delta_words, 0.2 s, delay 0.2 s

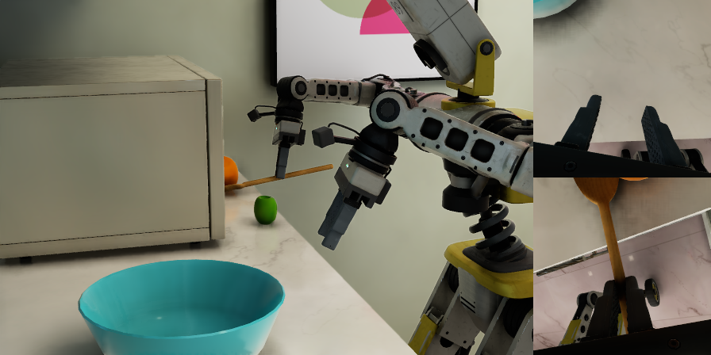R 28 421 1798, -16 94 -31, -13 29 95, 10. L 90 356 1114, -45 89 -1, -3 0 100, 46. Camera 465, 0 23 97, 100 1 0

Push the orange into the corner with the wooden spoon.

R right 4 up 1 away 1 tipaway 3 ccw 1 tipleft 1 close 10 L right 0
